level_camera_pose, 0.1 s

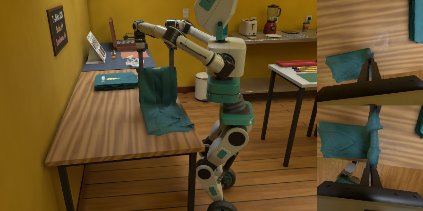R 75 480 1668, 0 100 0, -12 0 99, 6. L -117 480 1632, 1 100 -1, -12 1 99, 9. Base. Camera 734, -1 41 91, 100 2 0
R519620667500600500488500599006 L471620658501600499488501599009 B500500500

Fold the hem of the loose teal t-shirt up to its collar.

R520620670500600500492500600007 L471620663500600499492501600007 B500500517
